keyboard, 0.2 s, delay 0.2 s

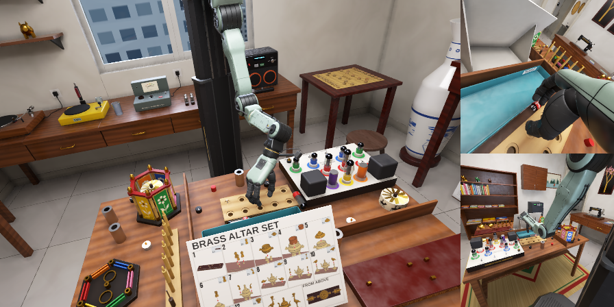R 58 704 704, 2 99 -10, -79 -5 -61, 48, tips 20 23 148, 31 89 150, 8 90 150, -13 48 79. Base. Camera 818, -6 56 82, 99 10 0

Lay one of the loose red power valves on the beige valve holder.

> a33 f10 s10 k1 e8
